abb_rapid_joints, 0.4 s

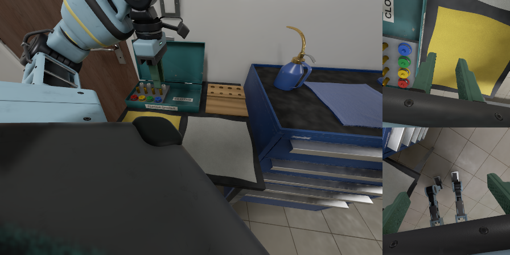R joints 155 20 -84 73 -63 115 -120, 499 -117 346, 1 0 -100, 0 -100 0, 110. L joints 93 93 -30 125 111 -115 -5, 317 438 182, 0 0 -100, -69 -73 0, 29. Torso joints 356. Base. Head 54 49. Camera 177 64 394, 38 54 -75, 81 -58 0
T_ROB_R: MoveAbsJ [154.6,20.4,-83.5,72.5,-63.4,115.0,-120.1], vmax, fine, tool0;
T_ROB_R: g_MoveTo 110.0;
T_ROB_L: MoveAbsJ [93.1,92.8,-30.1,125.4,111.3,-114.9,-5.3], vmax, fine, tool0;
T_ROB_L: g_MoveTo 29.3;
Set_torso [355.6];
Set_base [0.0,0.0,0.0];
Set_head [54.5,48.8];

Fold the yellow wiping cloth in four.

T_ROB_R: MoveAbsJ [154.6,20.5,-83.5,72.7,-63.3,115.0,-119.9], vmax, fine, tool0;
T_ROB_L: MoveAbsJ [93.1,93.1,-30.1,125.5,111.4,-114.7,-5.5], vmax, fine, tool0;
Set_base [-3.4,1.0,2.4];
